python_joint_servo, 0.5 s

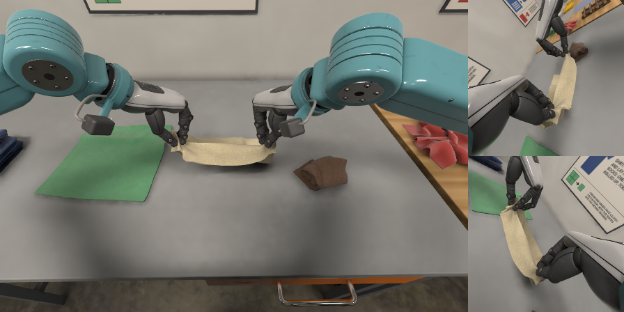R joints 97 37 -71 123 63 -82 52, 491 -64 968, 3 2 -100, 85 53 3, 0, tips 15 36 125, 21 48 125, 5 50 126. L joints 98 51 -72 122 79 -68 26, 489 118 968, 2 -2 -100, -68 73 -3, 2, tips 16 -40 124, 21 -55 127, 4 -59 123. Torso joints 204. Base. Head 0 49. Camera 192 0 1254, 66 0 -75, 0 -100 0
right.servo_j([1.694, 0.645, -1.243, 2.149, 1.105, -1.424, 0.912])
right.gripper.move(0.000)
right.move_thumb(0.015, 0.036, 0.125)
right.move_index(0.021, 0.048, 0.125)
right.move_middle(0.005, 0.050, 0.126)
left.servo_j([1.714, 0.884, -1.263, 2.128, 1.377, -1.190, 0.445])
left.gripper.move(0.002)
left.move_thumb(0.016, -0.040, 0.124)
left.move_index(0.021, -0.055, 0.127)
left.move_middle(0.004, -0.059, 0.123)
torso.move(0.204)
base.move(0.000, 0.000, 0.000)
head.move(0.001, 0.850)

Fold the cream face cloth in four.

right.servo_j([1.556, 0.602, -1.126, 2.099, 1.067, -1.490, 0.829])
right.move_thumb(0.020, 0.076, 0.103)
right.move_index(0.018, 0.022, 0.110)
right.move_middle(0.005, 0.035, 0.117)
left.servo_j([1.564, 0.832, -1.124, 2.072, 1.347, -1.271, 0.388])
left.gripper.move(0.000)
left.move_thumb(0.020, -0.077, 0.103)
left.move_index(0.019, -0.024, 0.111)
left.move_middle(0.004, -0.053, 0.120)
torso.move(0.247)
